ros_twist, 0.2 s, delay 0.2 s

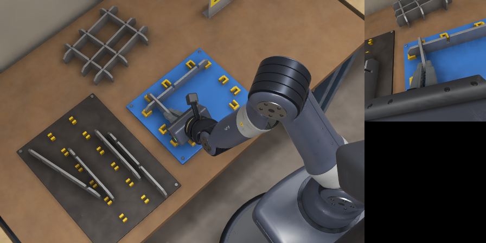R 489 212 899, 78 13 -61, 17 -99 0, 6. Base. Camera -59 516 2209, 35 -22 -91, -54 -84 -1

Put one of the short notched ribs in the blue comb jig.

twist: {linear: {x: 0.000, y: 0.000, z: 0.000}, angular: {x: 0.00, y: 0.00, z: 0.00}}
gripper: {position: 0.000}
cmd_vel: {linear: {x: 0.000, y: 0.000}, angular: {z: 0.00}}
